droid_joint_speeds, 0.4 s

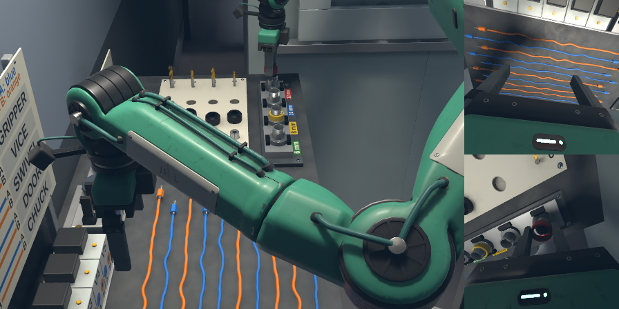R joints 22 79 -62 106 66 -55 45, 385 -502 953, 0 0 -100, -25 -97 0, 35. L joints 49 41 -49 92 61 -101 37, 619 295 1117, 0 0 -100, 0 -100 0, 110. Torso joints 900. Base. Camera 456 890 1676, 2 -81 -59, -100 -1 -2

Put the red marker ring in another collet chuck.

[-0.01, 0.01, 0.00, 0.00, 0.00, 0.02, 0.00, 0.78, 0.00, 0.00, 0.00, 0.00, 0.00, 0.00, 0.00, 0.00, 0.000, 0.000, 0.000, 0.000]
